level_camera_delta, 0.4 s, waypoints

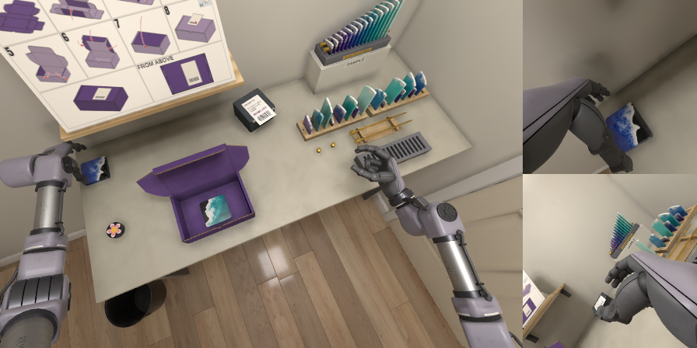R 274 611 283, -93 0 38, 38 0 93, 44, tips 15 17 124, 23 76 126, 5 76 125, -11 40 66, -27 38 59. L -601 736 320, 0 100 0, 36 0 -93, 96, tips 15 17 120, 27 -111 122, 5 -111 123, -17 -111 119, -40 -105 101. Base. Head 0 69. Camera 1661, 0 93 36, 100 0 0

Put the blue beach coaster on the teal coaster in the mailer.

R500500499500500500499t500500500i500500500m500500500r500500500l500500500 L498560506500498501500t500500500i500500500m500501500r500500500l500498500 B500500500
